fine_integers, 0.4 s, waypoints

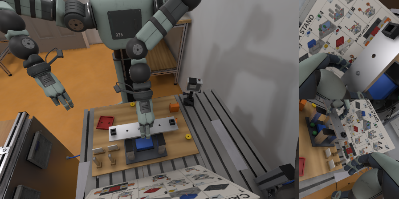R 437 -266 222, 0 -1 -100, 86 51 -1, 44, tips 12 11 105, 20 68 106, 6 68 105, -8 34 55. L 559 -6 152, 1 0 -100, -100 0 -1, 52, tips 13 -9 105, 20 -74 106, 5 -74 106, -9 -36 47. Base. Camera 844 -40 635, -65 13 -75, 20 98 0
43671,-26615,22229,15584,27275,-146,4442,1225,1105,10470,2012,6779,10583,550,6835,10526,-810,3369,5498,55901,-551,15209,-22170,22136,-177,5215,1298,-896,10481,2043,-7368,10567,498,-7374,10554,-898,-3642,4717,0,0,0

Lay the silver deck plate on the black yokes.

43595,-26699,22235,15581,27275,-141,4462,1236,1087,10470,2010,6798,10583,547,6842,10522,-812,3369,5509,56428,-658,15031,-22151,22134,-234,3761,1487,-3810,9848,1968,-5963,10476,450,-5866,10313,-900,-3553,4711,6,-13,-7
